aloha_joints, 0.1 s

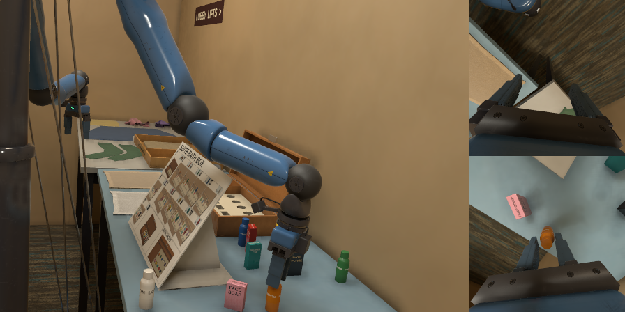R joints 91 29 51 -1 -87 -5, 72 -705 899, -2 12 -99, 100 9 -1, 34. L joints 28 18 85 0 -102 -28, 490 430 981, 0 0 -100, 0 100 0, 94. Torso joints 845. Base. Camera -782 -1047 1344, 85 48 -20, 51 -85 11
[0.482, 0.306, 1.477, 0.000, -1.783, -0.482, 1.00, 1.580, 0.507, 0.896, -0.017, -1.521, -0.095, 0.36, 0.845, 0.000, 0.000, 0.000]

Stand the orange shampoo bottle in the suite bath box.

[0.482, 0.306, 1.477, 0.000, -1.783, -0.482, 1.00, 1.581, 0.506, 0.897, -0.017, -1.520, -0.096, 0.35, 0.845, 0.000, 0.000, 0.000]
